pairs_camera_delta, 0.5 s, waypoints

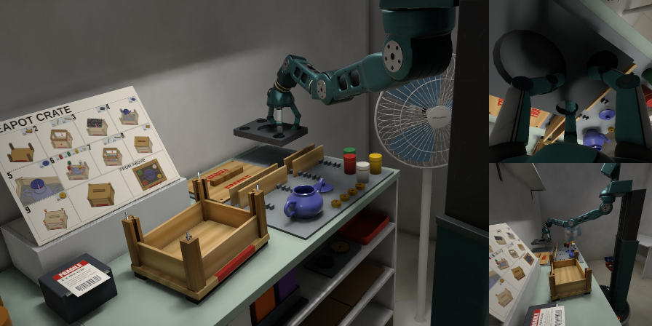R 136 -114 1566, 11 92 37, 73 18 -66, 46, tips 0 -18 149, 32 18 152, -34 20 152. Base. Camera 619, -11 -92 -37

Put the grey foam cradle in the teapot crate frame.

position x=-13 y=-114 z=-47 grip=-15 thumb thumb_x=+0 thumb_y=+17 thumb_z=-9 index index_x=-41 index_y=-20 index_z=-23 middle middle_x=+40 middle_y=-20 middle_z=-21 | base forward=+0 left=+0 turn_left=+0.0
